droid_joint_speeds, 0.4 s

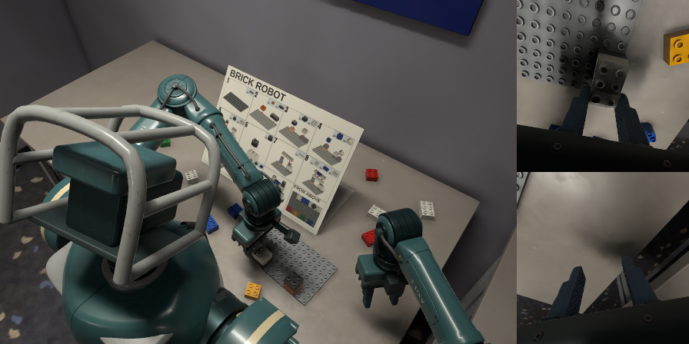R joints 96 69 -87 123 -81 107 9, 340 -307 83, -13 -14 -98, 72 -70 0, 46. L joints 107 8 -101 117 104 -83 11, 288 -6 46, 0 13 -99, -100 7 1, 31. Torso joints 261. Base. Camera -72 -341 856, 50 44 -74, 64 -76 -2

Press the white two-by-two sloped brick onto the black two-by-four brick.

[0.00, 0.00, 0.00, 0.00, 0.00, 0.00, 0.00, 0.58, -0.02, -0.01, -0.05, 0.01, -0.04, 0.04, 0.01, 0.81, -0.001, 0.000, 0.000, 0.000]
